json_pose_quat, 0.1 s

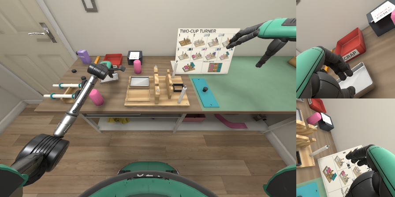R 469 -348 313, 41 -6 -91, 67 69 26, 96, tips 15 -12 123, 21 106 124, 4 106 125, -13 107 122, -28 104 102. L 647 237 89, 36 8 -93, -91 -20 -37, 18, tips 15 -30 124, 24 -63 126, 6 -63 125, -10 -40 66, -22 -39 60. Base. Head 0 46. Camera 123 0 494, 62 0 -78, 0 -100 0
{"right": {"position": [0.469, -0.348, 0.313], "rotation": [0.206, 0.390, 0.896, 0.056], "gripper": 0.096, "thumb": [0.015, -0.012, 0.123], "index": [0.021, 0.106, 0.124], "middle": [0.004, 0.106, 0.125], "ring": [-0.013, 0.107, 0.122], "little": [-0.028, 0.104, 0.102]}, "left": {"position": [0.647, 0.237, 0.089], "rotation": [0.146, -0.764, 0.617, -0.117], "gripper": 0.018, "thumb": [0.015, -0.030, 0.124], "index": [0.024, -0.063, 0.126], "middle": [0.006, -0.063, 0.125], "ring": [-0.010, -0.040, 0.066], "little": [-0.022, -0.039, 0.060]}, "base": [0.000, 0.000, 0.000], "head": [0.000, 0.800]}

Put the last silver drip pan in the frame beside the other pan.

{"right": {"position": [0.470, -0.348, 0.313]}, "left": {"position": [0.657, 0.271, 0.068], "rotation": [0.151, -0.779, 0.598, -0.117], "index": [0.024, -0.062, 0.126], "ring": [-0.010, -0.040, 0.065], "little": [-0.021, -0.039, 0.060]}}
